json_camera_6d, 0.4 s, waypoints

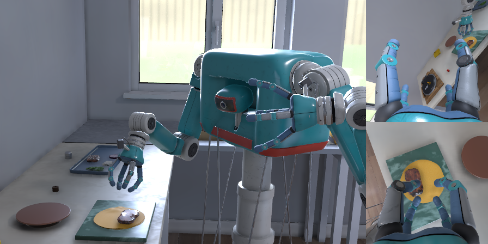R -188 196 1299, -26 91 -33, -42 20 89, 40, tips 0 -26 123, 28 0 123, 0 27 123, -27 0 123. L 160 -14 919, -95 7 30, 30 -8 95, 126, tips 0 73 123, 73 0 123, 0 -73 123, -73 0 123. Base. Camera 569, 2 -98 -21
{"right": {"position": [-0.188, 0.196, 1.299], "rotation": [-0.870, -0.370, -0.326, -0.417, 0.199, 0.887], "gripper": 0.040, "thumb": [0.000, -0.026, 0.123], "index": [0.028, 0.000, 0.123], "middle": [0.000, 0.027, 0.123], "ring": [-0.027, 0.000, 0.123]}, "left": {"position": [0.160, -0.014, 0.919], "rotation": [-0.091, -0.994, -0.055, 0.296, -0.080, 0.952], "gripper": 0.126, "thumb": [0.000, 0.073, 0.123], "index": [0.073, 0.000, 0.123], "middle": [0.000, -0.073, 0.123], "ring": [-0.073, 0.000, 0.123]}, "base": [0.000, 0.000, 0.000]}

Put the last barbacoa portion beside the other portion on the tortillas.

{"right": {"position": [-0.217, 0.175, 1.395], "rotation": [-0.889, -0.452, -0.072, -0.173, 0.188, 0.967], "gripper": 0.007, "thumb": [0.000, -0.007, 0.117], "index": [0.004, 0.000, 0.115], "middle": [0.000, 0.004, 0.115], "ring": [-0.004, 0.000, 0.115]}, "left": {"position": [0.160, -0.014, 0.919], "rotation": [-0.091, -0.994, -0.055, 0.295, -0.080, 0.952], "gripper": 0.126, "thumb": [0.000, 0.073, 0.123], "index": [0.073, 0.000, 0.123], "middle": [0.000, -0.073, 0.123], "ring": [-0.073, 0.000, 0.123]}, "base": [0.000, 0.000, 0.000]}
